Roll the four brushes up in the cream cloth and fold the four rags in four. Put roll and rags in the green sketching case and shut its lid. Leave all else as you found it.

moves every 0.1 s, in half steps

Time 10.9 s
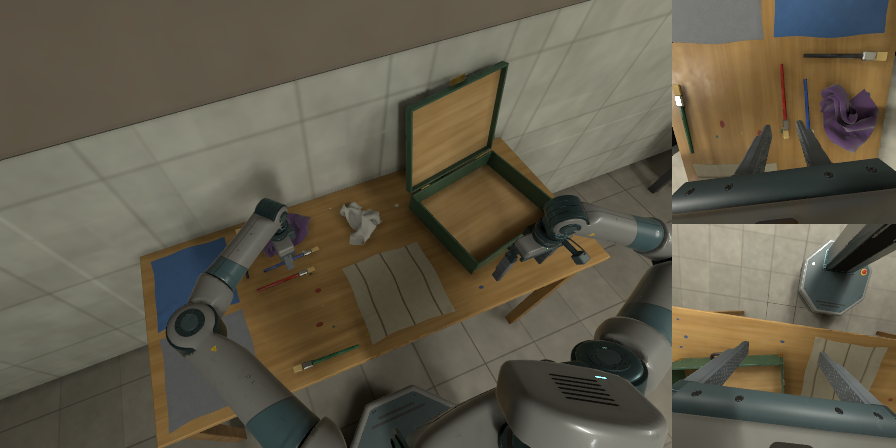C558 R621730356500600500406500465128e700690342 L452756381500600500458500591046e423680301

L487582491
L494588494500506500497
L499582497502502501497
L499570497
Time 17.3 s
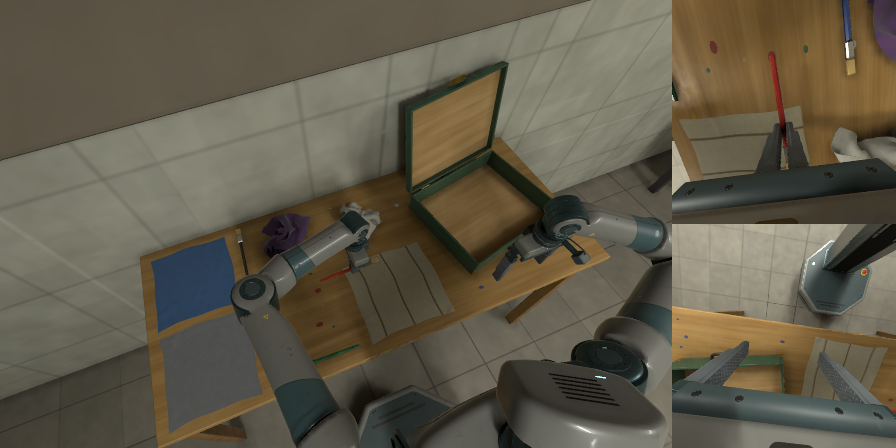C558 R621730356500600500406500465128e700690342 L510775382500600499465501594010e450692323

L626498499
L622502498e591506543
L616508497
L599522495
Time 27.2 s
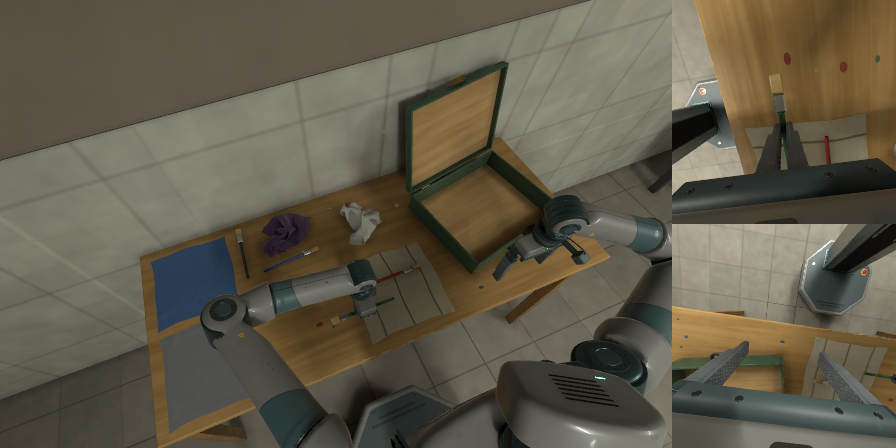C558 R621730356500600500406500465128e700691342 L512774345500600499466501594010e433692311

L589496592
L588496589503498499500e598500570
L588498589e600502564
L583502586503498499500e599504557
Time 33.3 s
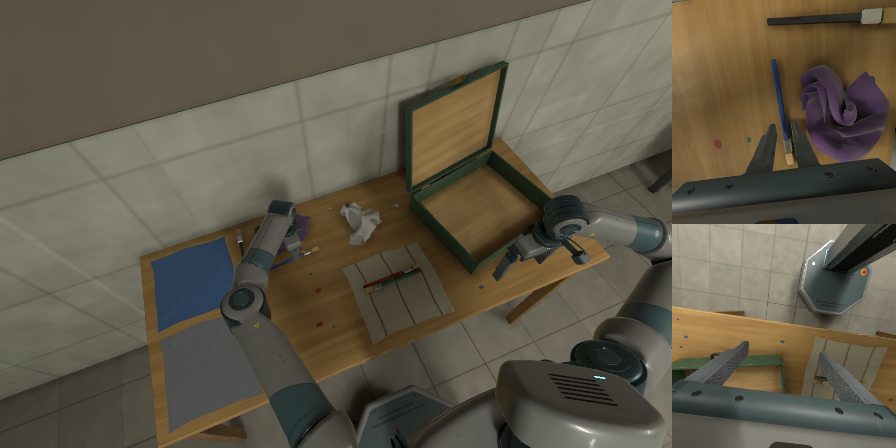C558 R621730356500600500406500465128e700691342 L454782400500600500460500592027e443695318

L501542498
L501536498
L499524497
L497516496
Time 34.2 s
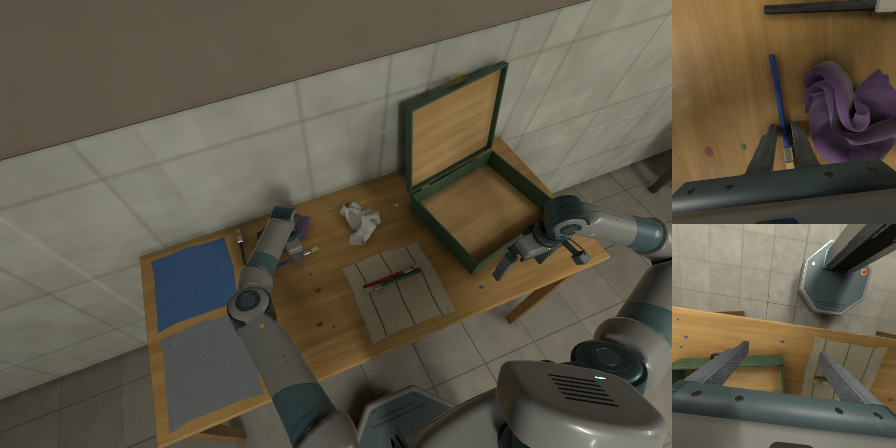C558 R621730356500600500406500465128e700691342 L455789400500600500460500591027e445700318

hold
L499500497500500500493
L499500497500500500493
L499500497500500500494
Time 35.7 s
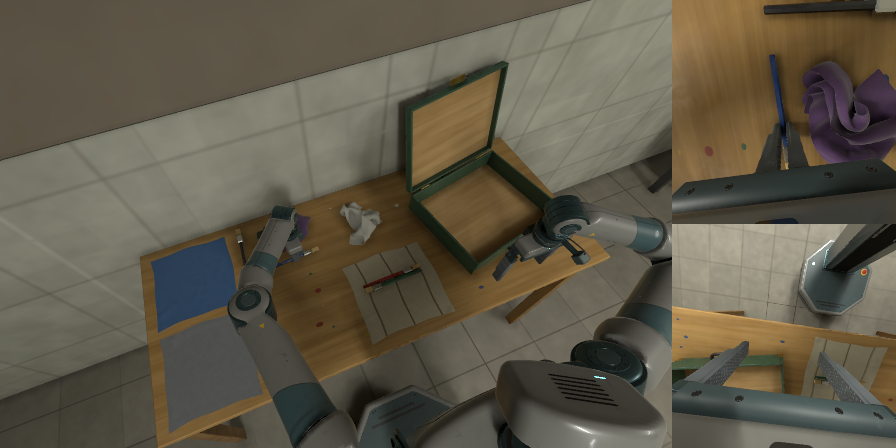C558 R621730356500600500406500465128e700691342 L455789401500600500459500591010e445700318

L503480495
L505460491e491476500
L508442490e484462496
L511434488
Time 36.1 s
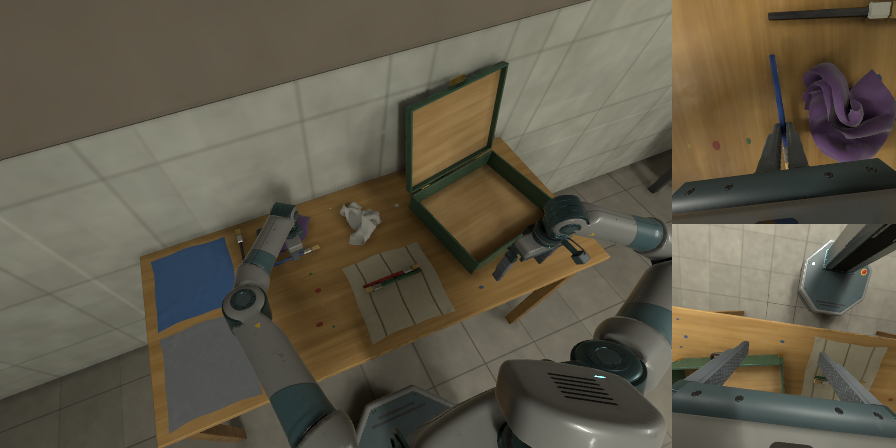C558 R621730356500600500406500465128e700690342 L455783400500600500459500591010e443696318

L521432486
L542446482
L567458477500502500500
L595476472
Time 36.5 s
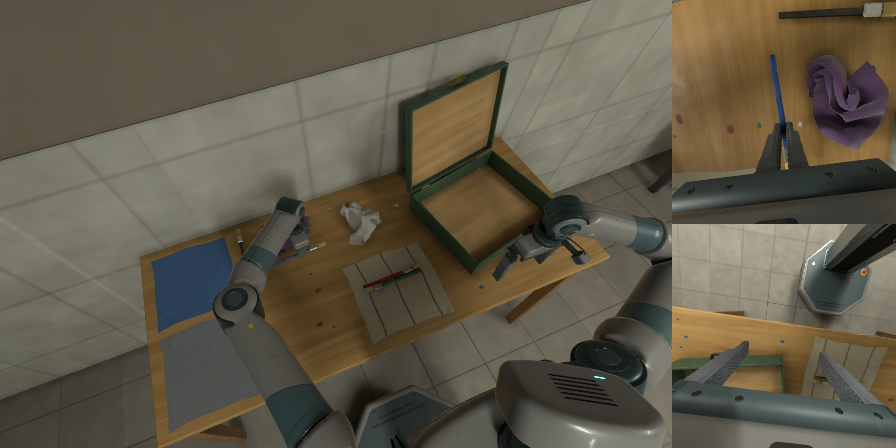C558 R621730356500600500406500465128e700691342 L463774397500600500460500592010e440691316

L613484469500504500500
L623490467
L626492466e530498521
L626494466499502497500e537500527
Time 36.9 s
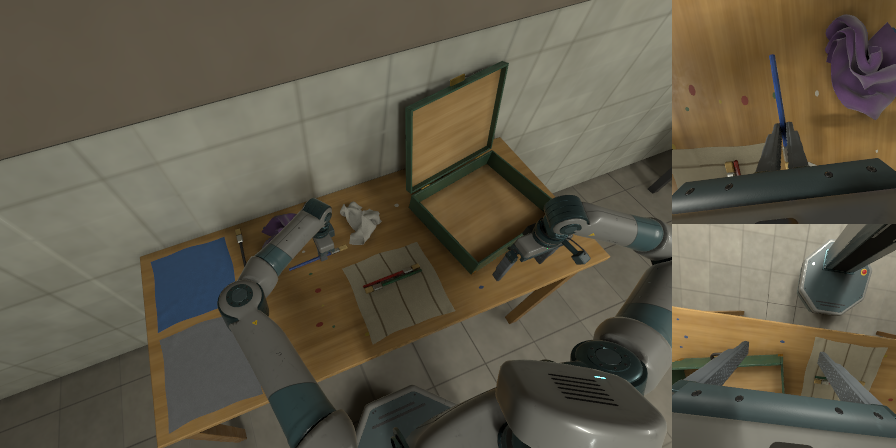C558 R621730356500600500406500465128e700691342 L483773392499600500461500592010e442690318

L627494465499504497500e541496529
L627494465e545502529
L627494465
L627494467500502500500
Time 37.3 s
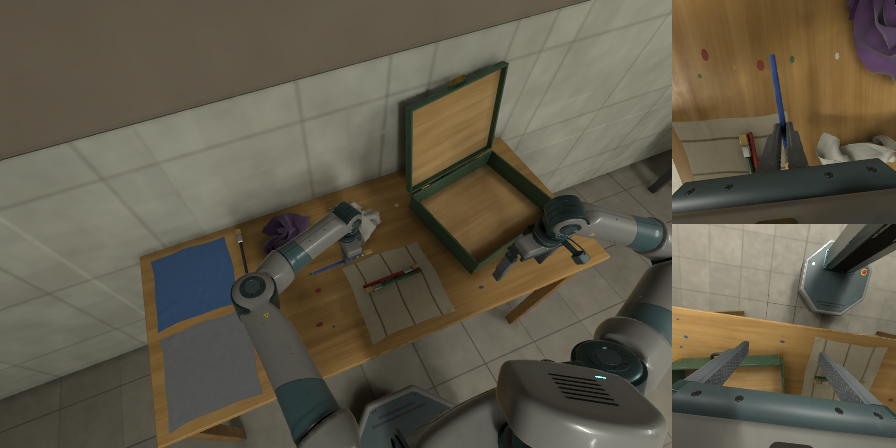C558 R621730356500600500406500465128e700690342 L505772387500600500463500593010e449690323

L627494467500504500500
L627494467
L626494466e572502535
L619500465499502497500
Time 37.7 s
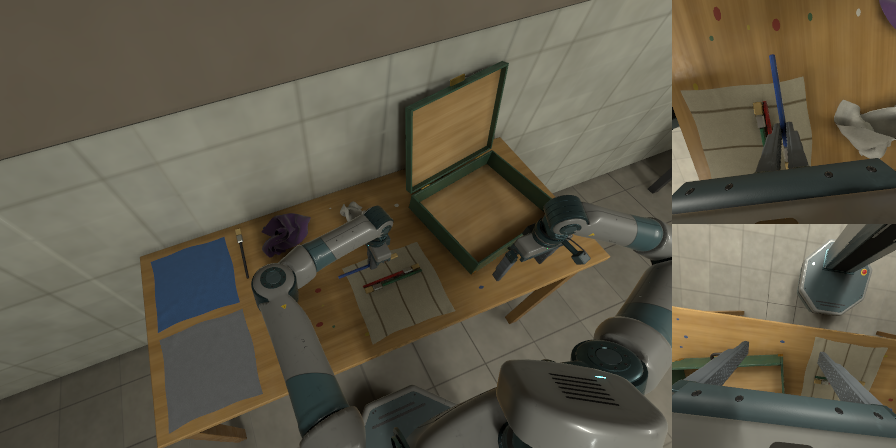C558 R621730356500600500406500465128e700691342 L526772383500600500464500593010e459691329

L610508469
L593524471
L576540478500502500500
L558548482
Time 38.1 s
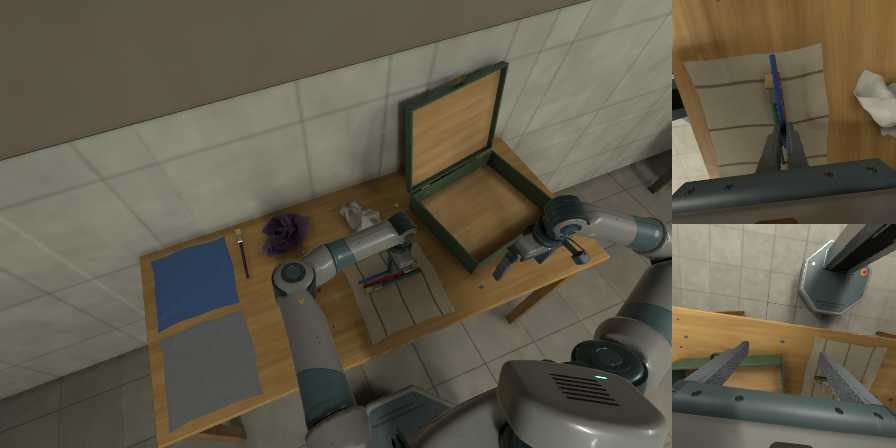C558 R621730356500600500406500465128e699691343 L541776379500600499465501594010e470694332

L542548486
L524540490
L513532493
L504522497
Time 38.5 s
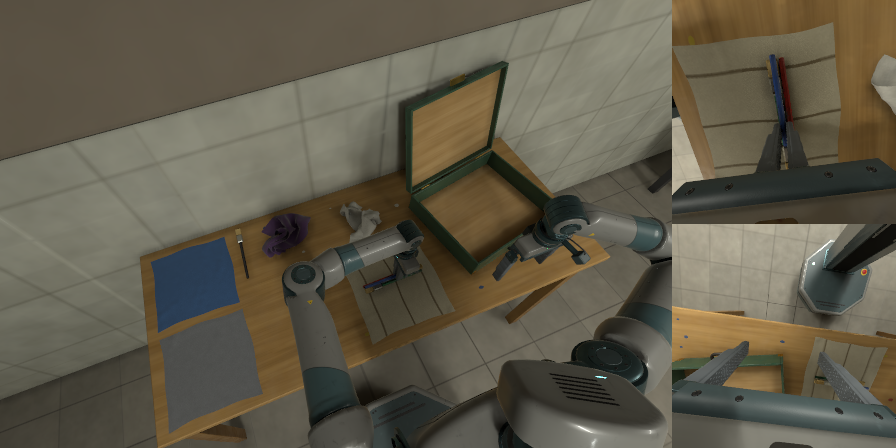C558 R621730356500600500406500465128e699691343 L546783377500600499465501594010e475699333

L499516497
hold
hold
hold
hold
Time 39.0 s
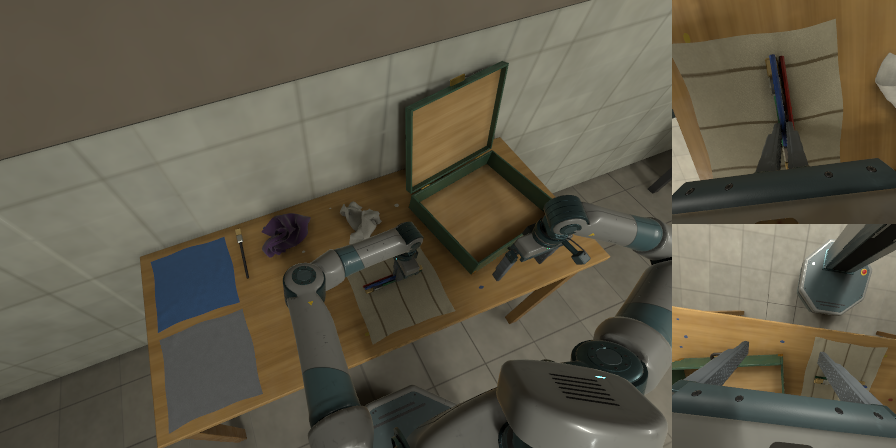C558 R621730356500600500406500465128e699691343 L546785377500600499465501594010e475700333

L499500497500500500508
L499500497500500500510
L499500497500500500504
hold
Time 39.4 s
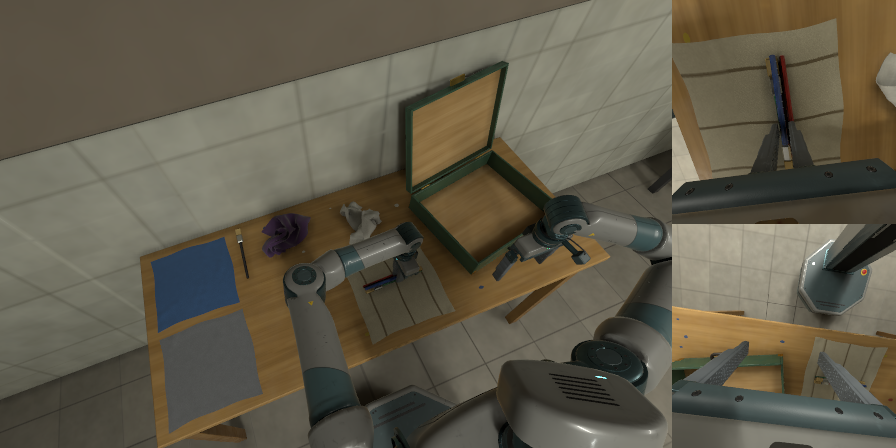C558 R621730356500600500406500465128e699691343 L546785377500600499465501594014e475700333

hold
L499498497500500500504
hold
hold
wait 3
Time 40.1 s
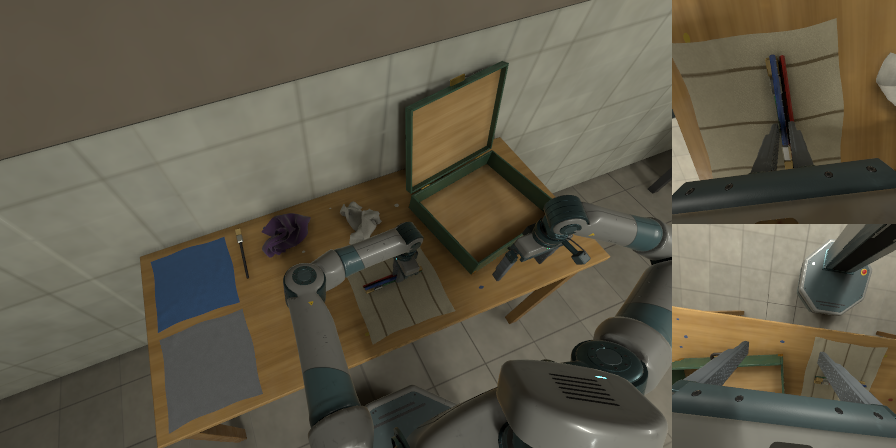C558 R621730356500600500406500465128e699691343 L546785377500600499465501594018e475700333

L498488499
L496476498
L494458499
L489444499503498499500e486464504
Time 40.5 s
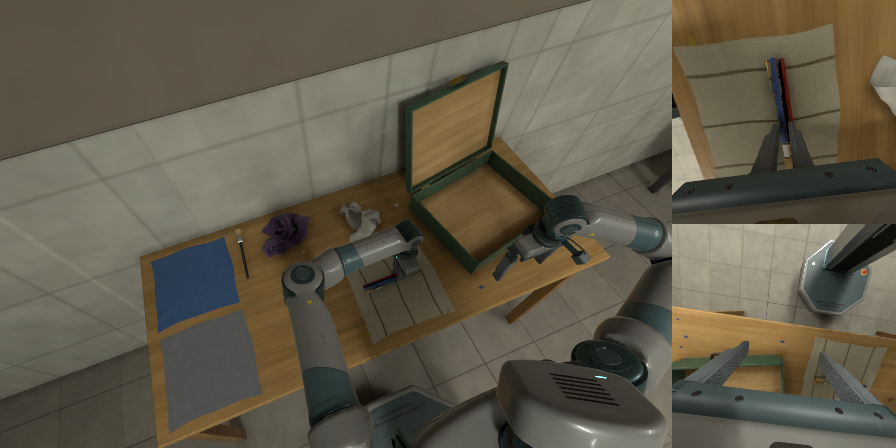C558 R621730356500600500406500465128e699691343 L545781377500600499465501594018e474699333

L473442503503492499500
L451450510504486497500
L421468516506476497500
L393480521507466495503
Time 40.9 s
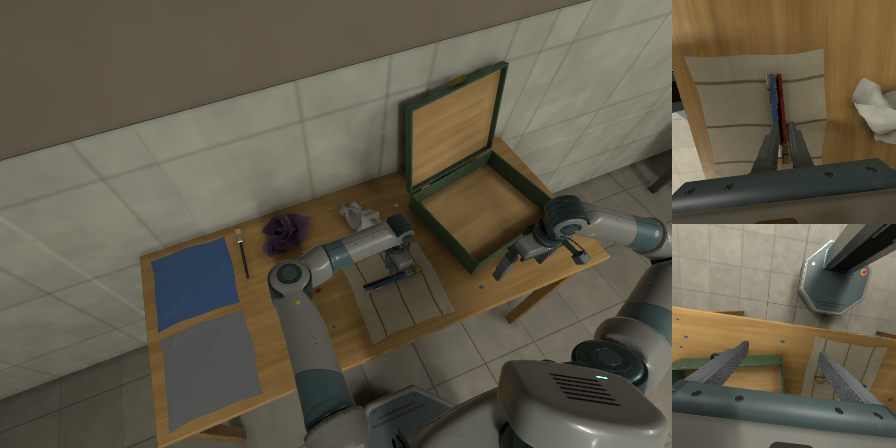C558 R621730356500600500406500465128e699691343 L536774380501600502457498590020e467693332

L377490524510460494500
L370494525510458494500
L370496525511458497500e412496452
L369496526511458497500e416494449
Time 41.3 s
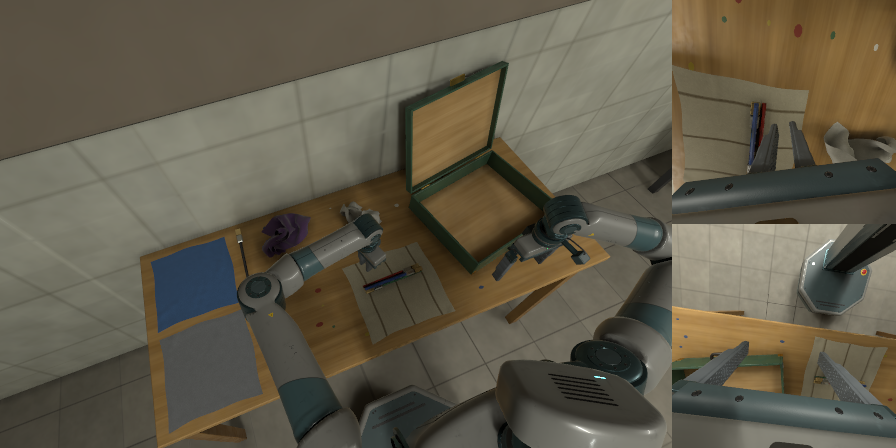C558 R621730356500600500406500465128e700691342 L515773384503600508437495577021e451693324

L369494526512458495500e422494450
L367496525510458494503
L367496525510458494500
L366496527512458495503
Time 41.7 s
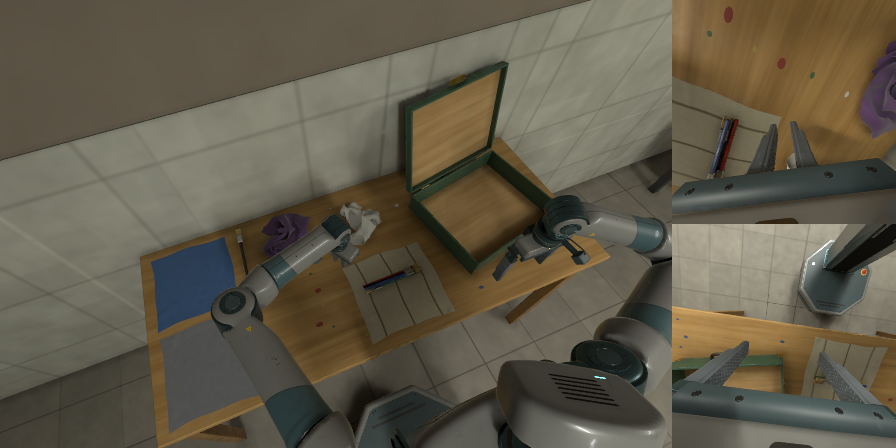C558 R621730356500600500406500465128e700691342 L494772388503599515420494559025e438693315

L366494527512458495500
L366494527511458497500
L367494525512456495500e458498461
L366496527512456495500
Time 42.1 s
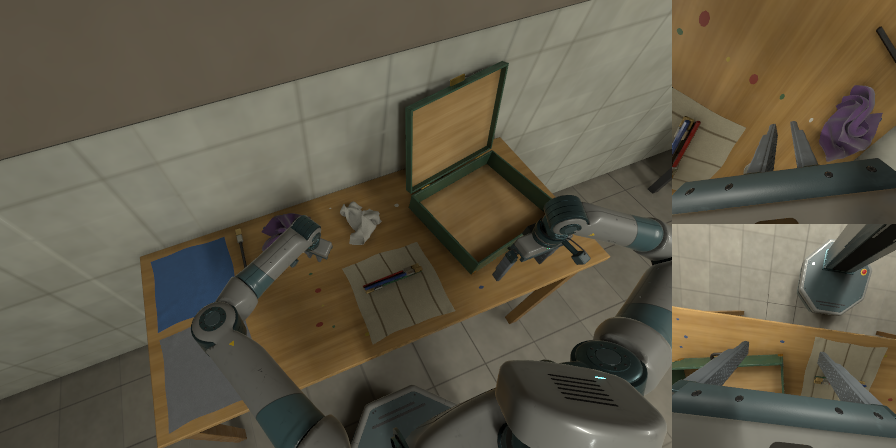C558 R621730356500600500406500465128e700691342 L472772393501598522408493537025e429693307

L367496525512458495500
L365496526512458495504
L366494524511458497500
L366494524511458497500
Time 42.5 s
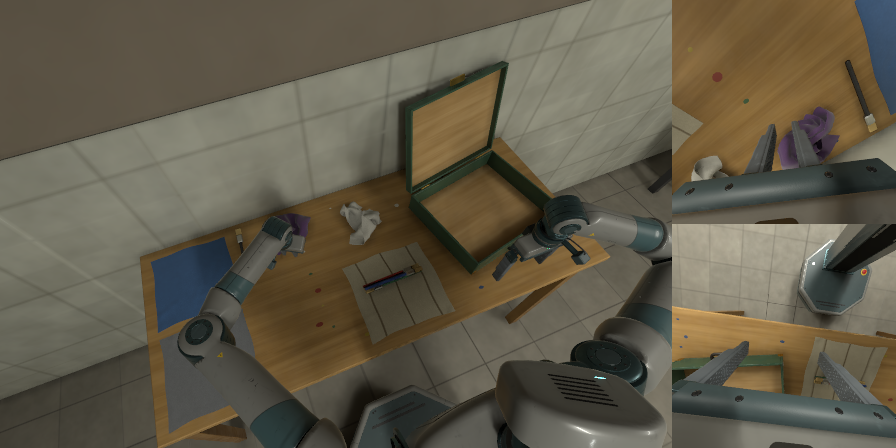C558 R621730356500600500406500465128e700690342 L450771398498596527401494514029e424693300

L367494525512458495500e485500482
L366494527512456495500
L365494526512456495500
L367494525511458497503
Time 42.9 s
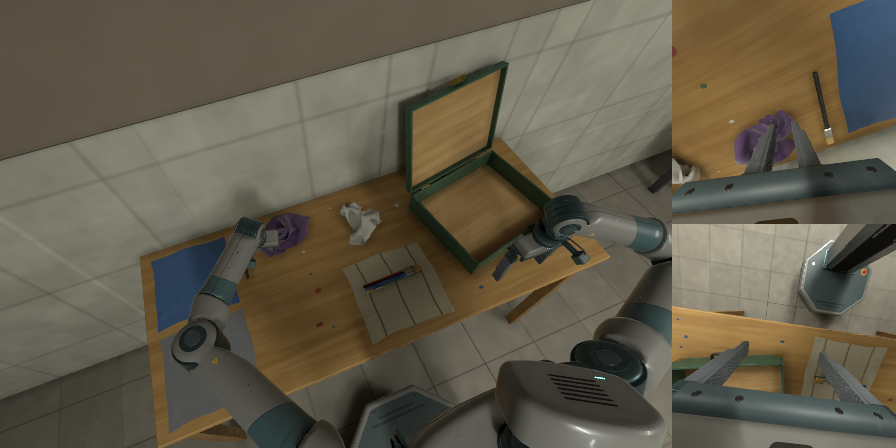C558 R621730356500600500406500465128e700691342 L428771402494595532401497489029e421694297

L373500524511462497500
L386508522510466499500
L407522520507476499500
L431534517504486500500
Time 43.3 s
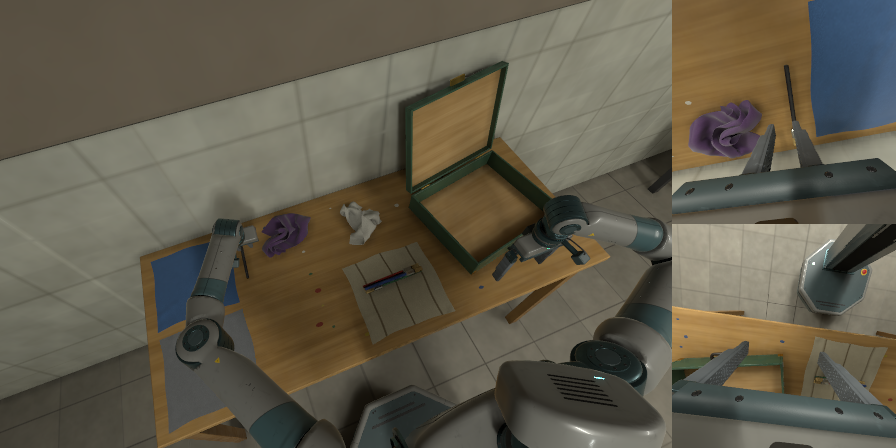C558 R621730356500600500406500465128e700691342 L409773406490593535404500471032e422696298

L454536513
L472530510
L484518505
L493508501
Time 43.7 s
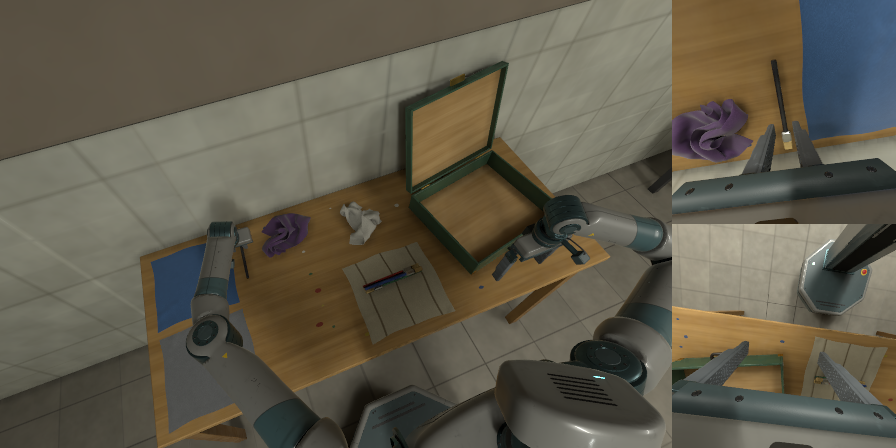C558 R621730356500600500406500465128e700691342 L404778408489593535405500470032e426699301

hold
hold
hold
L499506502
L498516508500500500496
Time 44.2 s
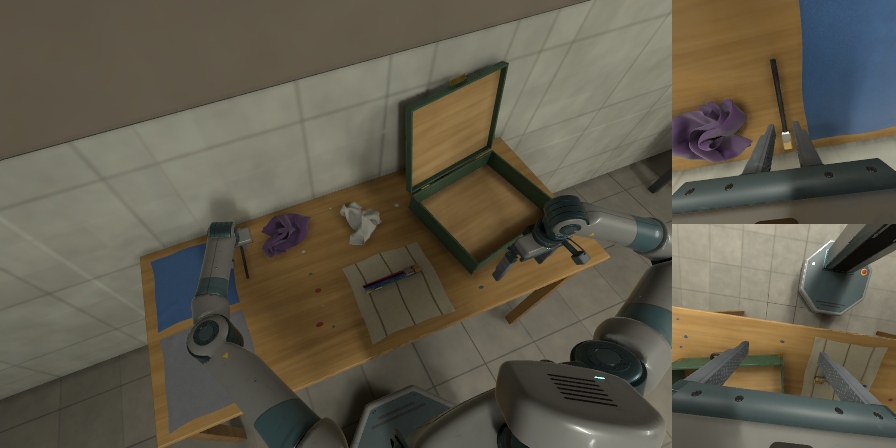C558 R621730356500600500406500465128e700690342 L404778408489593535405500470032e426699302

L496530516
L494538519
L495540518
L495536513
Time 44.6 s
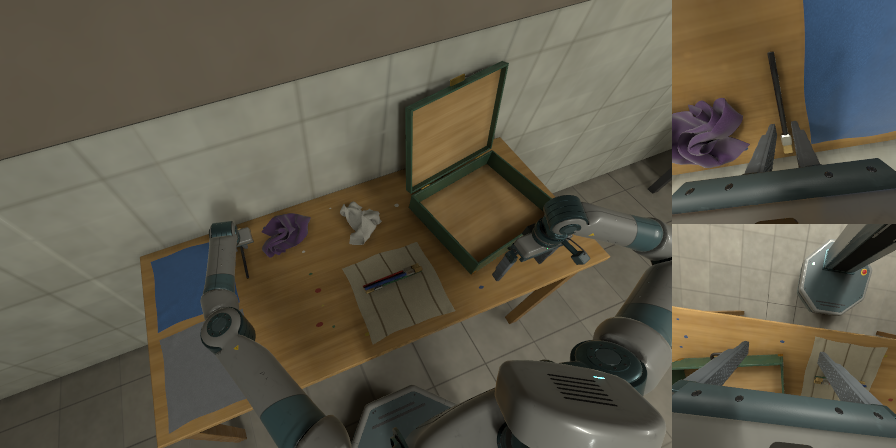C558 R621730356500600500406500465128e700691342 L403784412489593535405500470028e433703307

L496526507
L498516504
hold
hold
